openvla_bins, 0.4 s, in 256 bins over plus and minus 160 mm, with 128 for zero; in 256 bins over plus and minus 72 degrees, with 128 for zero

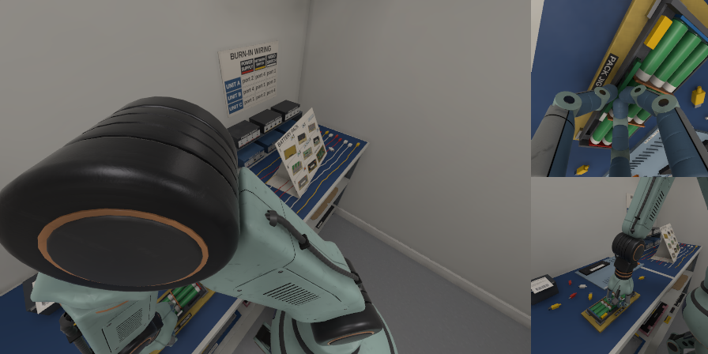R -274 411 494, -15 60 79, -73 -60 32, 1, tips 0 -11 146, 6 5 146, -6 5 145. Base. Camera 680, 0 -71 -70

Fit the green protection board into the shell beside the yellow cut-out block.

126 125 127 128 129 127 18 128 114 134 142 138 136 115 137 135 128 128 128
